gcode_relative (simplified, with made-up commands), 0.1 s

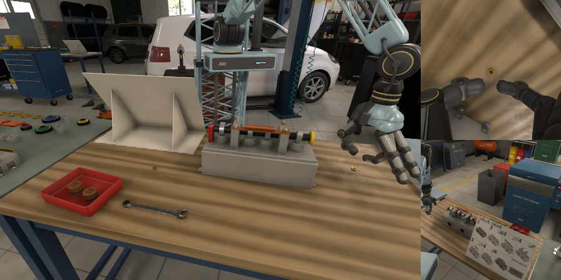R 779 240 52, -2 -1 -100, 97 26 -2, 17, tips 0 -21 158, 30 125 157, 0 19 160, -30 124 157. Base. Camera 1221 -312 394, -87 16 -47, 18 98 0

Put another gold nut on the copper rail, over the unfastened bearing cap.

G91 G1 X-0.1 Y0.3 Z-7.6 A0.0 B0.0 C0.0 S17.9
